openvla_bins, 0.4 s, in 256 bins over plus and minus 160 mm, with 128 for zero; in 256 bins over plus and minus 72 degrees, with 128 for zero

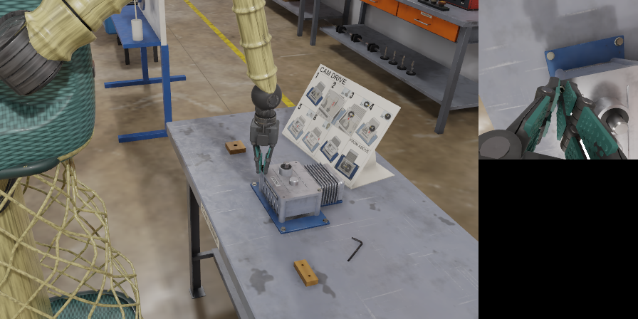R 72 17 1487, -2 85 52, 99 10 -13, 9. Base. Camera 1757, 3 -86 -52

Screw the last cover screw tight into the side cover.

123 126 131 126 183 161 0 128 128 128
